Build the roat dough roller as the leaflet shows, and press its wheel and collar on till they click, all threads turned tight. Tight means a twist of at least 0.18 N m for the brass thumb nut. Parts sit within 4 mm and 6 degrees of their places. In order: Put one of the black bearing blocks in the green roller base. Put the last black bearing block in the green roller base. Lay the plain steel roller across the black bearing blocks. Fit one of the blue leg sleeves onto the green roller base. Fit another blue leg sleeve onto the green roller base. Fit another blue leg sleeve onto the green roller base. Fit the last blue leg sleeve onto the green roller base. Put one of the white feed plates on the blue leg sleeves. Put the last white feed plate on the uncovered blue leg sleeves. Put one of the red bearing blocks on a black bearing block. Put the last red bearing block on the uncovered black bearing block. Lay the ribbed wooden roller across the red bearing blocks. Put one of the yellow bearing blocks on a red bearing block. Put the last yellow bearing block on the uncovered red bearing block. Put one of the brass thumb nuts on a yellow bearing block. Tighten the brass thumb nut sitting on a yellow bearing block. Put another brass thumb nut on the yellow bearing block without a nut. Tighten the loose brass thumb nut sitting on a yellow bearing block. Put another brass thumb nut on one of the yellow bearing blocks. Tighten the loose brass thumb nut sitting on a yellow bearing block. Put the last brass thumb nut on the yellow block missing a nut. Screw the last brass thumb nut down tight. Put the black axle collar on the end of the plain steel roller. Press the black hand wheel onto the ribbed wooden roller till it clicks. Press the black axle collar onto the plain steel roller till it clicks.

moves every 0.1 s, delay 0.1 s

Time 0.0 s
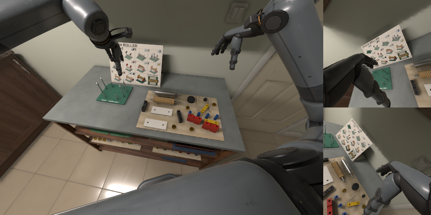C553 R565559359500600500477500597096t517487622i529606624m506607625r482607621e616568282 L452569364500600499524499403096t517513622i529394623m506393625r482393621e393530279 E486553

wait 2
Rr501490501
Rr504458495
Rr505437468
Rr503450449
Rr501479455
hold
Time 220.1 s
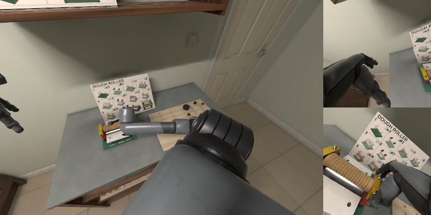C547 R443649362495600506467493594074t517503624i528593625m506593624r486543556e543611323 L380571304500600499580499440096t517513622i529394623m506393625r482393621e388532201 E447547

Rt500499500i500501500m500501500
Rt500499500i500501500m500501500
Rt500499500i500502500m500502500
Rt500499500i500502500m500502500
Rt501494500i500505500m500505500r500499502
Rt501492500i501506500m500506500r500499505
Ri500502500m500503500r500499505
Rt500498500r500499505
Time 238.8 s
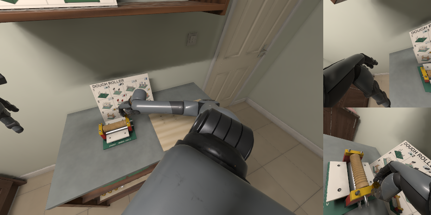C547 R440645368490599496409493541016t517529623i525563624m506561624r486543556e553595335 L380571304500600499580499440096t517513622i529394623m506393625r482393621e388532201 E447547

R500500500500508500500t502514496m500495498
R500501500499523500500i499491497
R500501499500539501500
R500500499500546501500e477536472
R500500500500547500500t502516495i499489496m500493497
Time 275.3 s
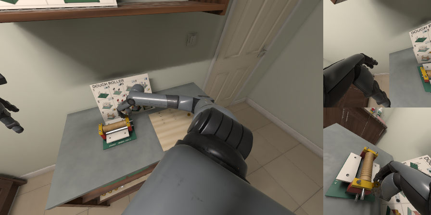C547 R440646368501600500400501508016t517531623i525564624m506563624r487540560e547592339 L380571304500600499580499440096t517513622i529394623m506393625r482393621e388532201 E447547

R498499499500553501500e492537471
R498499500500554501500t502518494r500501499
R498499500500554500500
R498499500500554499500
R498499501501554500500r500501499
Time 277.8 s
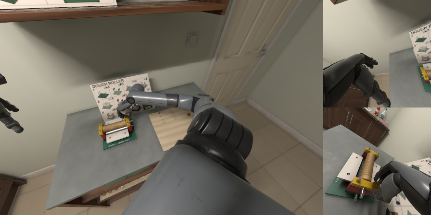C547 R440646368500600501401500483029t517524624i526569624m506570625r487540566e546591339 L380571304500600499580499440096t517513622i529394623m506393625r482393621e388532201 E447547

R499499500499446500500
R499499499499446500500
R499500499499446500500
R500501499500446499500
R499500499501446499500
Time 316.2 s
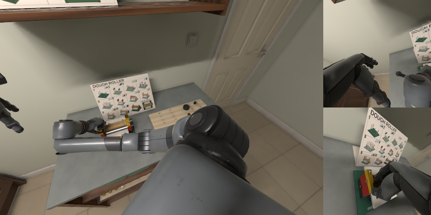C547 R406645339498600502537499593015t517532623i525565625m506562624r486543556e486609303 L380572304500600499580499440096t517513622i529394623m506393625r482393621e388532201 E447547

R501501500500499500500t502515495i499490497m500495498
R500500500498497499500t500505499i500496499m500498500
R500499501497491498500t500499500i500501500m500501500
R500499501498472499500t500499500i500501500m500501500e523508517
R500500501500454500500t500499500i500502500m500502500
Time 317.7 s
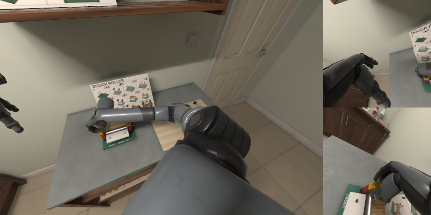C547 R406645340500600501401501488030t517524624i526570625m506570625r487540566e518599336 L380571304500600499580499440096t517513622i529394623m506393625r482393621e388532201 E447547

R498498501499446500500
R498498501499444500500
R498498500499444500500
R498498500500445500500
R499497499500462500500
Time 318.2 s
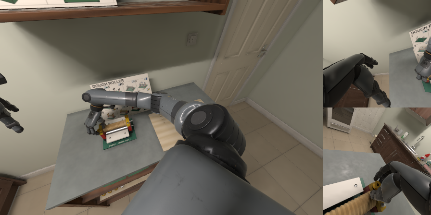C547 R406645340500600500459500409029t517524624i526570625m506570625r487540566e496586338 L380571304500600499580499440096t517513622i529394623m506393625r482393621e388532201 E447547

hold
R501499500500497499500
hold
hold
hold
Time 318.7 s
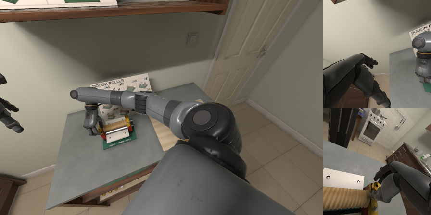C547 R405644340500600499493499400029t517524624i526570625m506570625r487540566e483581333 L380571304500600499580499440096t517513622i529394623m506393625r482393621e388532201 E447547

hold
R499500499
R499500500
hold
R500500500
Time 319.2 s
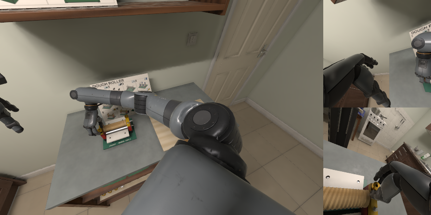C547 R405644340500600499492499400029t517524624i526570625m506570625r487540566e483580333 L380571304500600499580499440096t517513622i529394623m506393625r482393621e388532201 E447547

hold
hold
R500500500500503500500t500505500i499494500m500496500
R501500500500510500500t500510500m500490500
R501501500500528500500t500505500i499493500m500495500
R501500500500545500500t500499500i499494500m500495500
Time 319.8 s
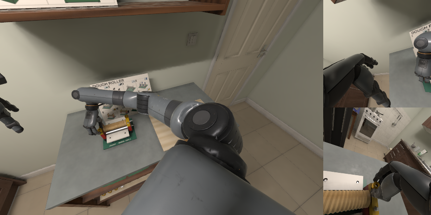C547 R405645340500600500480500402019t517529624i525565625m506563625r487540566e486582334 L380571304500600499580499440096t517513622i529394623m506393625r482393621e388532201 E447547

R502500500500554501500t501505498i500496498m500499499
R502500499500556501500t502515496i499493497m500495498r500501498
R501500499499554501500t502522493i499490496m500491495r500500497
R500499499499552501500i499489497m500488495r500500497
R500499499500552501500r500500497
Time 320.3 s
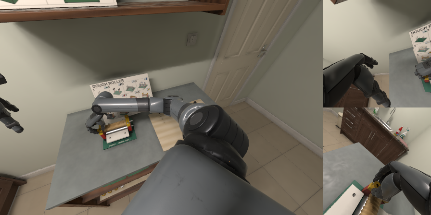C547 R405645340501600500407500463016t516531623i525563625m506564625r487540564e513593340 L380571304500600499580499440096t517513622i529394623m506393625r482393621e388532201 E447547

R499499499500553501500t503519494r500500497
R499499499500555501500r500500497
R499499499501556500500r500500497
R499499500501557500500
R499499500501557500500r500501498
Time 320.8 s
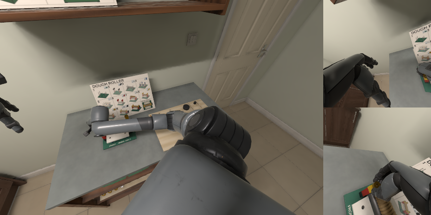C547 R405645340500600499420500560016t517531623i525563625m506564625r487540559e517607328 L380571304500600499580499440096t517513622i529394623m506393625r482393621e388532201 E447547

R500499500500556500500
R500499500500556499500
R500499500500557499500r500501499e449493469
R500499500501556499500
R500499499501540499500
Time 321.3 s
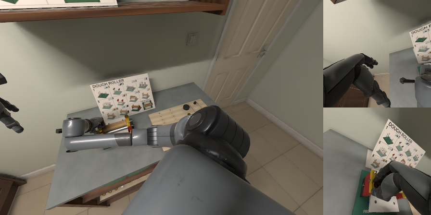C547 R405645340499600499513502599016t517531623i525563625m506564625r487542557e495611311 L380572304500600499580499440096t517513622i529394623m506393625r482393621e388532201 E447547

R501499498501517499500
hold
hold
R501499498499496500500t501518495i499491497m500489496r500501499
R501499498499490500500t500508498i500496499m500495498
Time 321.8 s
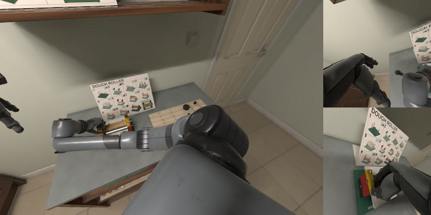C547 R405645339499600500537500593016t517531623i525563625m506564625r487542557e485607305 L380572304500600499580499440096t517513622i529394623m506393625r482393621e388532201 E447547

R501499499500472500500t500499500i500500499m500501500r500499500
R501499499500453500500i500501500r500499501e542512527
R502499499500444500500t500499500i500501500m500501500
R502500499500443500500t500498500i500502500m500502500
R502500499500443500500t500497500i500503500m500504500e545495533
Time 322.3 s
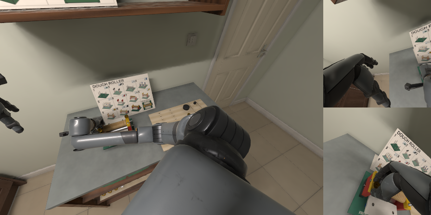C547 R405645340500600499468500595021t518529624i525566625m506565625r487542557e500612315 L380572304500600499580499440096t517513622i529394623m506393625r482393621e388532201 E447547

R501500499500443500500t499495500i500505500r500499504
R501500500500443501500t499497500i500503500r500498506
R501499500500443501500r500498506
R501499501500445501500r500500505
R500499501499446501500r500500503
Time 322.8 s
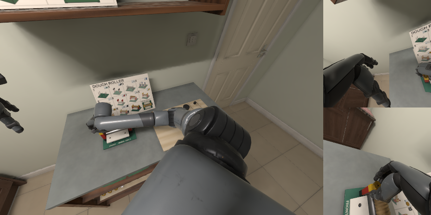C547 R405645340500600501402500519029t517524624i526570625m506569625r487540564e518604331 L380571304500600500580499440096t517513622i529394623m506393625r482393621e388532201 E447547

R500499502499447500500r500500502
R499498502500448500500
R499498501499447500500
R498498500499445500500
R498498500499444501500
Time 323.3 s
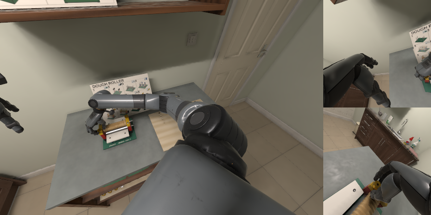C547 R405645340500600501431501427029t517524624i526570625m506569625r487540566e508589341 L380571304500600499580499440096t517513622i529394623m506393625r482393621e388532201 E447547

R498499499499444500500
R499498498499460500500
R500498498500483500500
hold
R502500501500499500500
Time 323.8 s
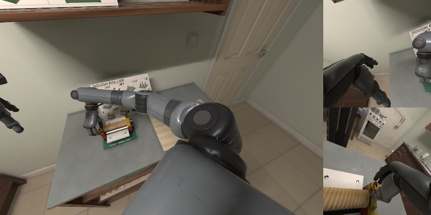C547 R405645340499600499492499400029t517525624i526570625m506569625r487540566e485580334 L380572304500600499580499440096t517513622i529394623m506393625r482393621e389532201 E447547

hold
R499500499
hold
hold
R501500500500503499500t500504500i500495500m500495500
